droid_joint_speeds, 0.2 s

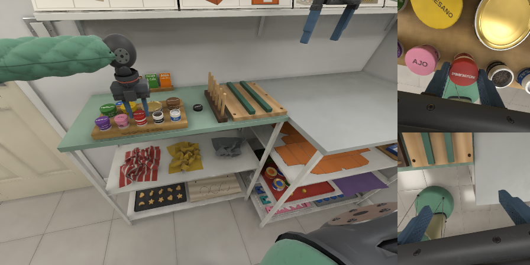R joints 16 119 5 115 124 -96 24, 505 -542 309, 0 0 -100, 0 -100 0, 110. L joints 105 33 -95 115 102 -87 73, 653 20 73, 1 0 -100, -14 -99 0, 45. Torso joints 482. Base. Camera 138 -32 398, 70 -25 -67, -34 -94 0

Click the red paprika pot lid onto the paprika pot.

[-0.01, 0.00, 0.00, 0.00, 0.00, 0.00, 0.00, 0.00, -0.05, 0.01, -0.03, 0.01, -0.06, 0.03, 0.01, 0.67, 0.000, 0.000, 0.000, 0.00]
